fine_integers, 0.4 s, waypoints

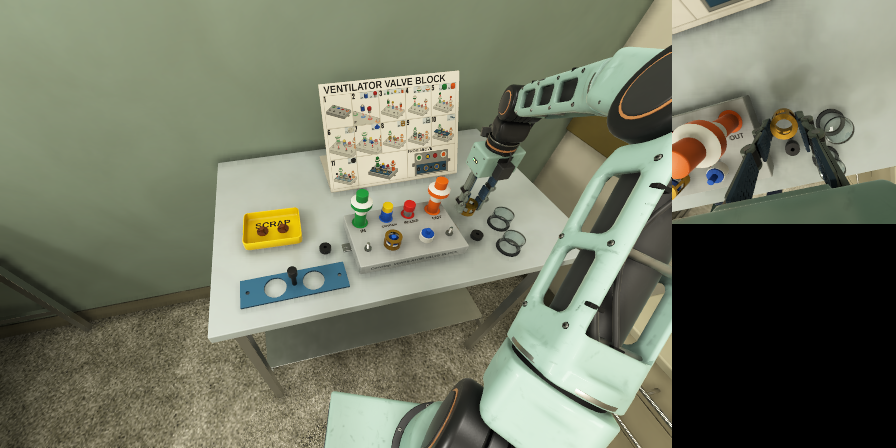R 595 -139 61, 4 1 -100, 34 -94 0, 41. Base. Camera -2 145 610, 65 8 -75, 13 -99 0
59503,-13939,6086,-30872,-5471,-664,4071,0,0,0

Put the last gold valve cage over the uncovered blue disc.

51012,-8569,11134,-30562,-5526,-2171,2992,-6,6,2
